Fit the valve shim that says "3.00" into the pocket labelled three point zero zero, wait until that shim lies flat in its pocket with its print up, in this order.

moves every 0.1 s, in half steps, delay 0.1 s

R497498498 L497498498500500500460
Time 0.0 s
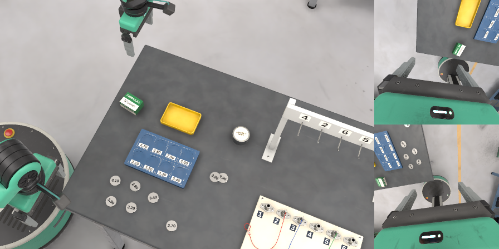C565 R425746319501600500461501408110e359718258 L469767443500600499461500408110e422752513

L505502486499500497460
L517510468497498493460e515496481
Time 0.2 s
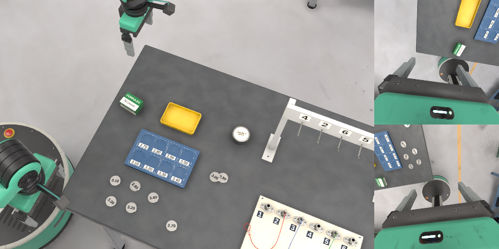C565 R425746319500600500461501408110e359718258 L470768442501600499461500408087e422752512

L530520445498496489460e523480477
L544528426497494483470e532476464
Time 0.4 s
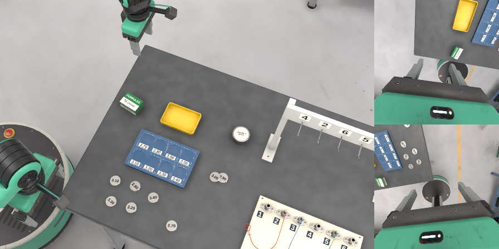C565 R425746319500600500461500408110e359718258 L472769438504600498462500407059e423752511

L552530414496494481500e538492448
L552532410495494479500e537510438
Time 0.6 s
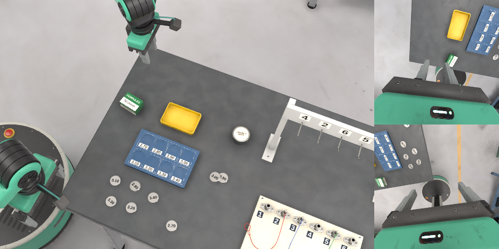C565 R425746319500600500461501408110e359718258 L480774427512599497465502406039e428749504

L552534410494494481500e536520433
L552534410494494481500e534522429
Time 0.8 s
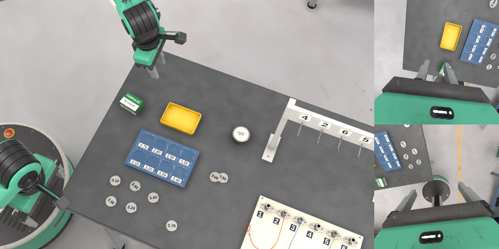C565 R425746319500600500461501408110e359718258 L486778417518598496467502406039e432750497

L552532410495492479500e531524427
R497498501 L551532411495492479500e527520429
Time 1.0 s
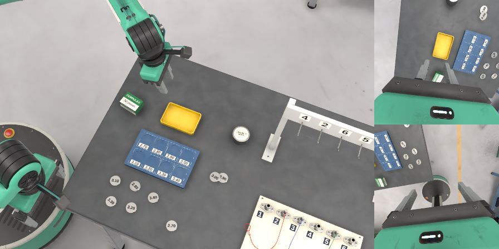C565 R425746319500600500461500408110e359718258 L492782407525597494470502405039e436753489

L551534411495494479500
L552532410495494479500e520532417
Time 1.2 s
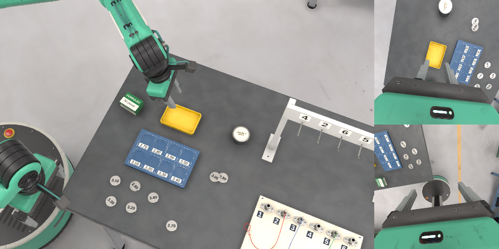C565 R425746319500600500461501408110e359718259 L498786398532594493473503404039e438755482

L552534410495494479500
L553534412495494479500
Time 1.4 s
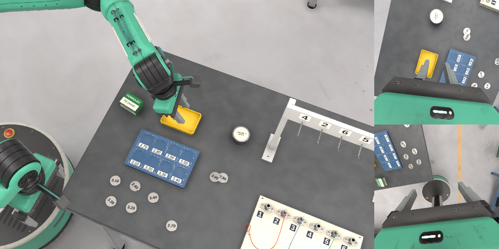C565 R425746319500600500461501408110e359718259 L504790388539592493475503403039e440758472

L553532412495494479500
L551532411495494479500
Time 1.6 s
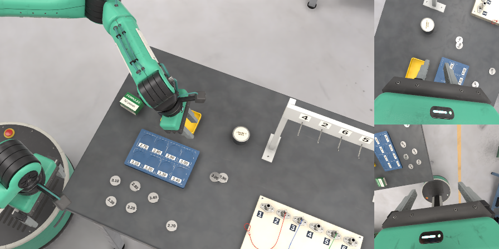C565 R425746319500600500461501408110e359718259 L510794378545589492478503402039e441760463

L549538415495494479500
L548546419495494479500
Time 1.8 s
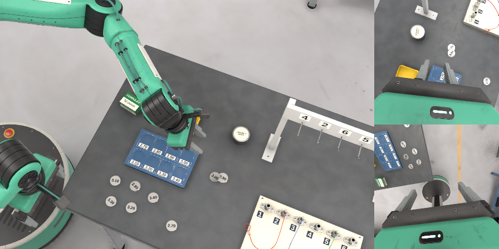C565 R425746319500600500461501408110e359718259 L516798368552585492481502402039e442762453

L539552432494494481500
L528554449494494484500
